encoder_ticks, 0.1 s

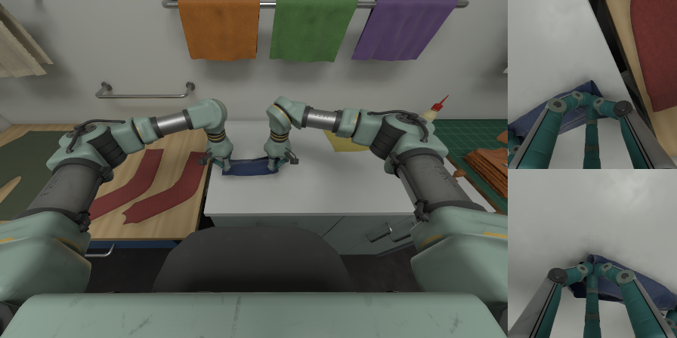R joints 82 22 -91 89 -130 103 124, 525 -84 453, 0 -1 -100, -1 100 -1, 1, tips 0 -7 147, 5 7 147, -9 5 146. L joints 78 27 -85 92 114 -108 10, 524 117 454, -1 -2 -100, -2 100 -2, 0, tips 0 1 145, 8 -4 145, -7 -5 144. Torso joints 347. Base. Head 0 52. Camera 102 0 973, 62 0 -79, 0 -100 0
2978,2300,1008,3064,564,3224,3464,1,0,-7,147,5,7,147,-9,5,146,2933,2358,1080,3090,3345,823,2157,0,0,1,145,8,-4,145,-7,-5,144,347,0,0,2048,2046,2636

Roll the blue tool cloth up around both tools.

2990,2301,1010,3068,570,3234,3461,22,0,14,133,-21,-12,125,17,-10,127,2948,2359,1078,3095,3362,815,2164,18,0,-16,132,-16,9,127,14,8,129,347,0,0,2048,2046,2636
